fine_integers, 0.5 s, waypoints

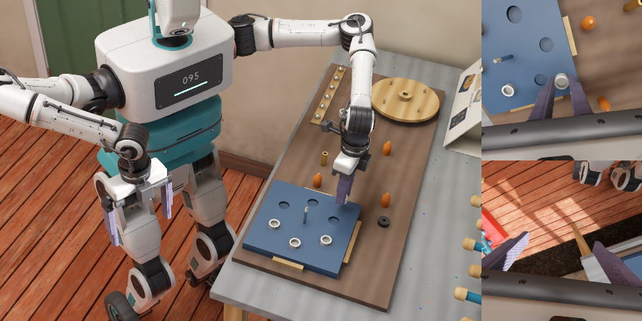R 350 -280 181, 0 0 -100, 0 100 0, 128. L 499 240 91, -1 0 -100, -38 93 0, 26. Base. Camera 1240 -733 1312, -56 47 -68, 61 79 4
34976,-28003,18050,-11,31412,-13,12800,49910,23964,9061,6036,-30735,-33,2649,0,0,0

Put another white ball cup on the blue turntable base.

34963,-28024,18037,-11,31418,6,12800,52208,19374,7165,6041,-30797,47,1833,-7,-1,-1
